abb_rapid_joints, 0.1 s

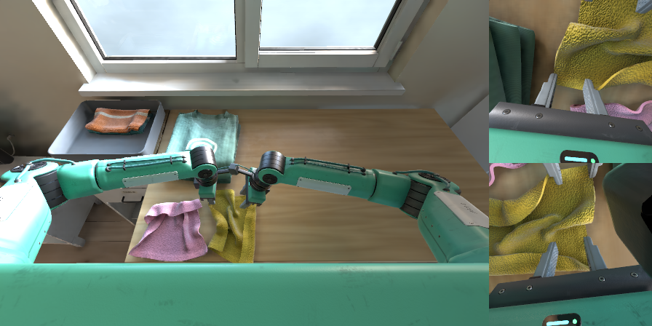R joints 50 30 -82 109 59 -67 -15, 446 3 793, -1 38 -93, 100 1 0, 42. L joints 56 35 -88 108 57 -82 -15, 469 117 776, 1 0 -100, -100 -1 -1, 42. Torso joints 675. Base. Head 0 54. Camera 128 0 1456, 58 0 -81, 0 -100 0
T_ROB_R: MoveAbsJ [50.1,29.9,-82.4,108.9,58.8,-67.0,-14.5], vmax, fine, tool0;
T_ROB_R: g_MoveTo 41.8;
T_ROB_L: MoveAbsJ [55.8,35.1,-87.8,108.1,57.1,-82.1,-14.8], vmax, fine, tool0;
T_ROB_L: g_MoveTo 41.8;
Set_torso [675.5];
Set_base [0.0,0.0,0.0];
Set_head [0.0,54.3];

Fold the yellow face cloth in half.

T_ROB_L: MoveAbsJ [55.7,35.1,-87.9,108.0,57.0,-81.9,-14.8], vmax, fine, tool0;
